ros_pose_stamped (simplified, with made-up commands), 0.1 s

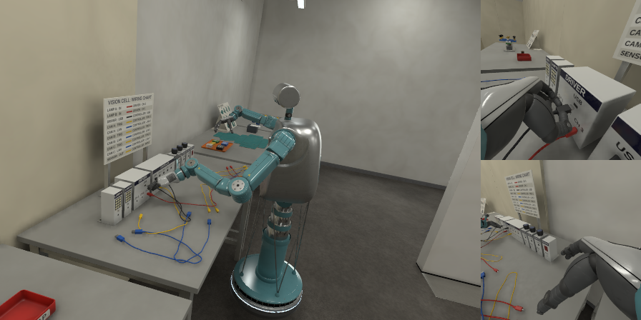R 517 -401 233, -23 63 -74, 94 35 0, 96, tips 15 -12 123, 21 106 124, 4 106 125. L 629 421 86, 75 -6 -66, -11 -99 -3, 5, tips 18 -33 106, 18 -61 108, 6 -45 63. Base. Camera 22 1563 694, 16 -94 -31, -97 -22 14
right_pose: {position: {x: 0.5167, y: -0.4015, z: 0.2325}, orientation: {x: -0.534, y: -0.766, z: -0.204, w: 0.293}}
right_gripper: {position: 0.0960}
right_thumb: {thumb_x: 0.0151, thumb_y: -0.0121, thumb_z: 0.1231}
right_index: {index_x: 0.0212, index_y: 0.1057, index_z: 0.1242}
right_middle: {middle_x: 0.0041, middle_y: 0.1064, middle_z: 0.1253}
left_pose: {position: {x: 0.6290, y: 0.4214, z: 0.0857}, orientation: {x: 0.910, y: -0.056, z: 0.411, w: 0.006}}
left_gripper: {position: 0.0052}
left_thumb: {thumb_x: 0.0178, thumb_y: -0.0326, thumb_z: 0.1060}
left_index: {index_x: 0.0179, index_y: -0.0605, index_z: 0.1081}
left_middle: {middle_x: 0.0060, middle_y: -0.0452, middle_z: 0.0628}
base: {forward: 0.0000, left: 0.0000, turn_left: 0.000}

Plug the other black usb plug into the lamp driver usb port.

right_pose: {position: {x: 0.5165, y: -0.4016, z: 0.2323}, orientation: {x: -0.534, y: -0.766, z: -0.204, w: 0.293}}
right_thumb: {thumb_x: 0.0150, thumb_y: -0.0120, thumb_z: 0.1231}
right_index: {index_x: 0.0212, index_y: 0.1056, index_z: 0.1243}
right_middle: {middle_x: 0.0040, middle_y: 0.1063, middle_z: 0.1253}
left_pose: {position: {x: 0.6295, y: 0.4218, z: 0.0857}, orientation: {x: 0.912, y: -0.057, z: 0.407, w: 0.005}}
left_gripper: {position: 0.0000}
left_thumb: {thumb_x: 0.0185, thumb_y: -0.0390, thumb_z: 0.1028}
left_index: {index_x: 0.0194, index_y: -0.0516, index_z: 0.1031}
left_middle: {middle_x: 0.0060, middle_y: -0.0452, middle_z: 0.0629}
